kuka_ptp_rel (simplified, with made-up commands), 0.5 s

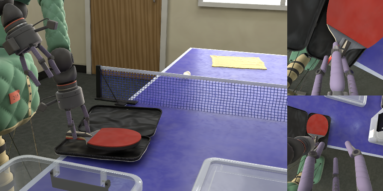R joints 16 11 -9 138 106 -6 5, 486 -304 270, 56 3 -83, 59 -71 38, 62. L joints -35 41 64 42 141 -41 -55, 504 -166 47, 22 1 -98, 85 -49 18, 45. Torso joints 236. Camera 1079 -1252 567, -29 91 -31, 95 32 2

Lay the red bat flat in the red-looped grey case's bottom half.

R: PTP_REL {A1 0.00, A2 -0.07, A3 0.00, A4 0.06, A5 -0.03, A6 0.00, A7 0.03}
L: PTP_REL {A1 0.67, A2 1.93, A3 -1.27, A4 -0.25, A5 1.27, A6 0.02, A7 -1.47}
L: GRIP(36.2)
